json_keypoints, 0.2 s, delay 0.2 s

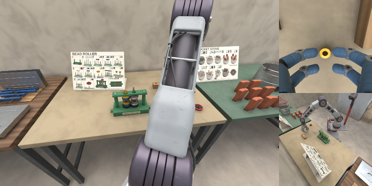R 473 -607 41, 0 0 -100, 68 -73 0, 26, tips 18 -21 131, 18 21 131, -18 21 131, -18 -21 131. Head -56 37. Camera 283 118 530, 45 -66 -60, -82 -57 0
{"arm": {"points": [473.0, -606.4, 161.2, 457.3, -590.2, 41.2, 488.4, -623.4, 41.2], "thumb": [18.0, -20.9, 130.9], "index": [18.4, 20.6, 130.6], "middle": [-18.4, 20.7, 130.5], "ring": [-18.4, -20.6, 130.7]}, "head": [-0.969, 0.646]}

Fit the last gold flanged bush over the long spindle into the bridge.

{"arm": {"points": [472.8, -606.2, 125.8, 457.0, -590.0, 5.8, 488.3, -623.4, 5.9], "thumb": [18.0, -21.0, 130.9], "index": [18.4, 20.8, 130.8], "middle": [-18.4, 20.5, 130.7], "ring": [-18.4, -20.9, 130.8]}, "head": [-0.966, 0.646]}
